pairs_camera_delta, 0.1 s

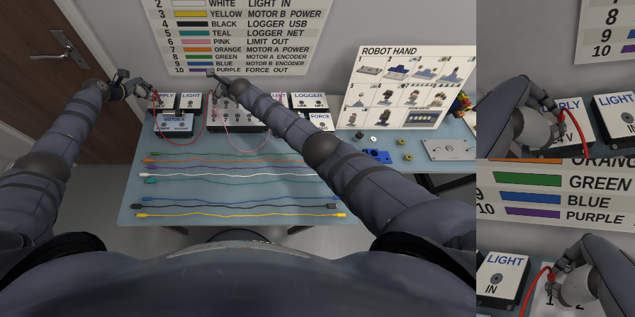R -95 -253 789, -57 28 77, 17 -88 44, 1, tips 14 36 124, 16 59 125, 7 45 63, -10 43 56, -22 41 51. L -333 -251 791, 56 28 78, 17 88 -44, 1, tips 15 -36 124, 16 -59 125, 6 -45 63, -10 -43 56, -22 -42 51. Base. Head 0 63. Camera 667, 0 -45 -89

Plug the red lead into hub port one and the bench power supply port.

R: position x=+0 y=+1 z=+3 grip=-1 thumb thumb_x=+1 thumb_y=+9 thumb_z=-3 index index_x=+1 index_y=-8 index_z=-3 middle middle_x=+0 middle_y=+0 middle_z=-1 ring ring_x=+0 ring_y=+0 ring_z=+0 little little_x=+0 little_y=+0 little_z=+0 | L: position x=+0 y=+1 z=+3 rotation rx=+0.0 ry=+0.0 rz=+0.1 grip=-1 thumb thumb_x=+2 thumb_y=-6 thumb_z=-2 index index_x=+1 index_y=+6 index_z=-2 middle middle_x=+0 middle_y=+0 middle_z=+0 ring ring_x=+0 ring_y=+0 ring_z=+0 little little_x=+0 little_y=+0 little_z=+0 | base forward=+0 left=+0 turn_left=+0.0
